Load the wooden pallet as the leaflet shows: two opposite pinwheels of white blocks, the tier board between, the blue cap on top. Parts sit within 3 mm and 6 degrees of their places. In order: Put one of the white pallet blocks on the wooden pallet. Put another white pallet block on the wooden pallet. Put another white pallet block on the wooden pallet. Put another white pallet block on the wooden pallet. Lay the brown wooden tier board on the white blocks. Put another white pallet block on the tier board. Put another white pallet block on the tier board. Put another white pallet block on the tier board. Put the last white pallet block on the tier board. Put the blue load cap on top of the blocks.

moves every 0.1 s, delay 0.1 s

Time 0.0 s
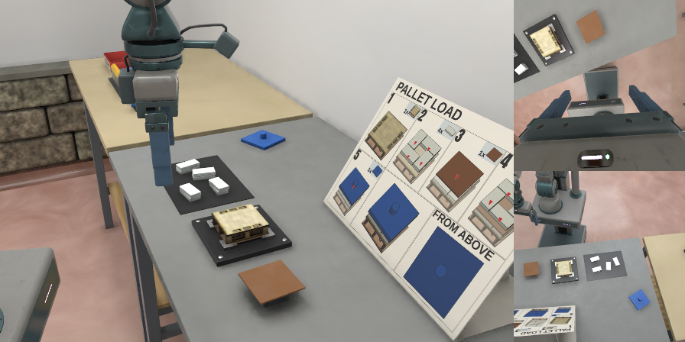C527 R468576401500600500514500401110e382507389

hold
B500500503
B500500510
B500500520
B500500531
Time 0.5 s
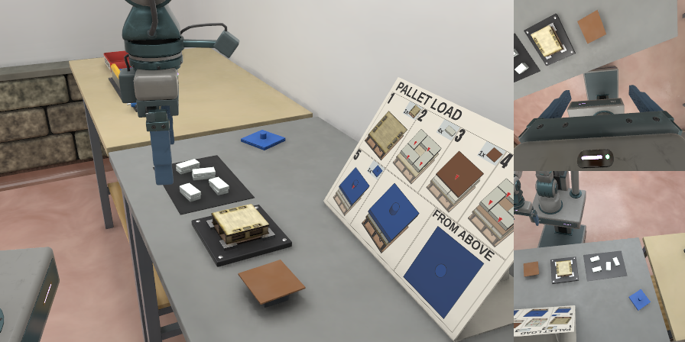C527 R467576403500600500515500401110e382507389

B500500541
R500500501 B500500550
B500500557
B500500563
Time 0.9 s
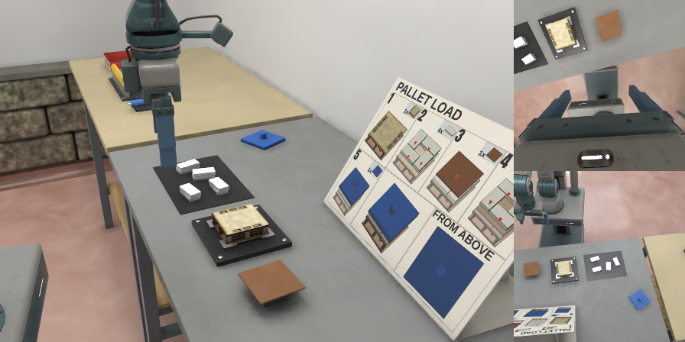C527 R465576415500600500528500404110e382507391

B500500569
B500500575
B500500580
R499500500 B500500583
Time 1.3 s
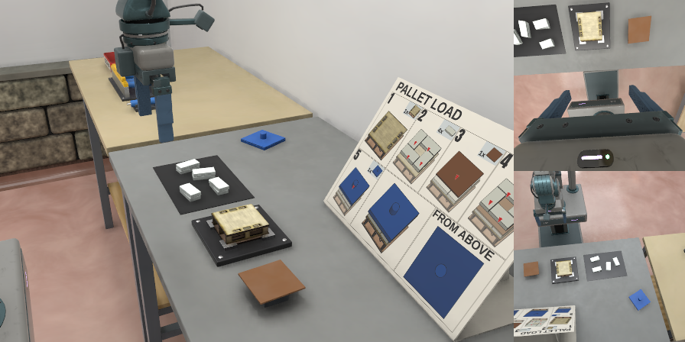C527 R457576435500600500547500412110e381507394

B500500584
B500500584
B500500583
B500500581
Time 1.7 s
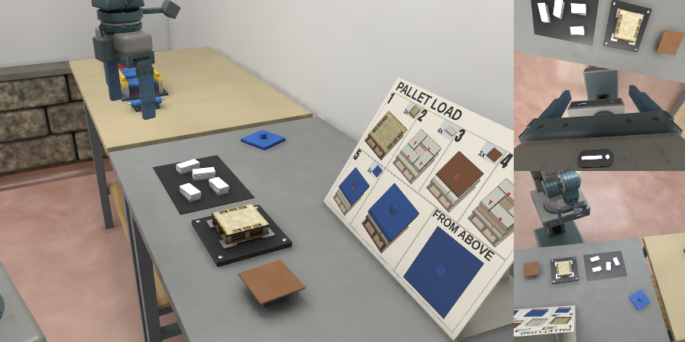C527 R442576456500600500567500426110e378507397

B500500577
B500500572
B500500566
B500500559
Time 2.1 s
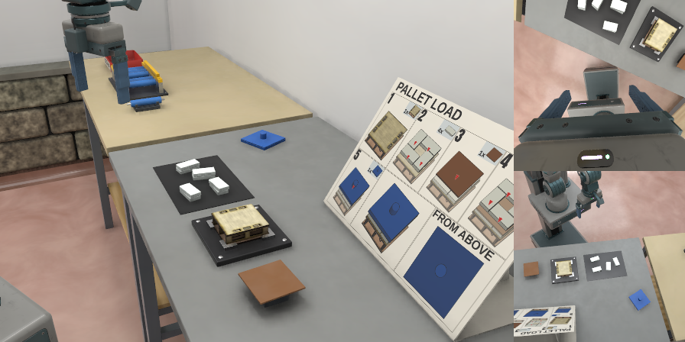C527 R427576469500600500580499440110e376507399

B500500551
B500500542
R501500500 B500500533
B500500523
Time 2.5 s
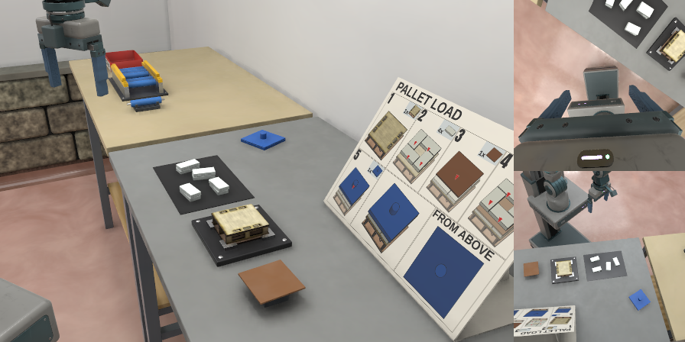C527 R412576478500600500589499455110e374507401

B500500514
R501500500 B501500503
B504500491
B510500477
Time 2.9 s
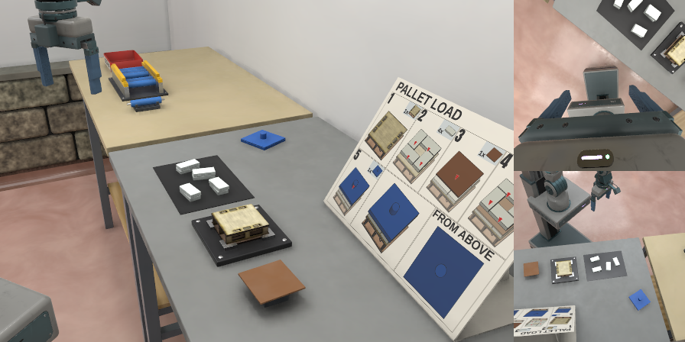C527 R410576480501600500591499458110e373507401

R501500500 B516499463
B521499452
B526499443
R501500500 B530498436
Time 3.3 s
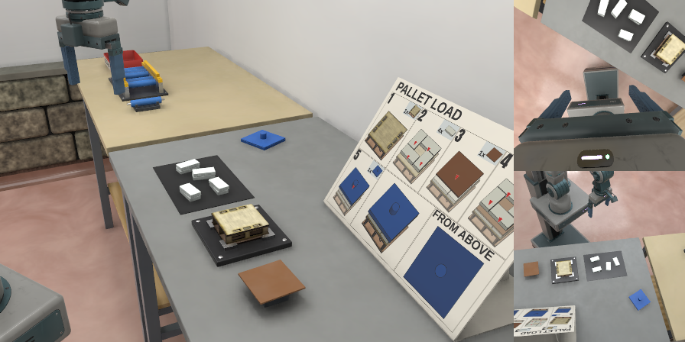C527 R421576480501600500586499449110e377507406

B533498428
B534497424
R500500499 B535497422
B536497422
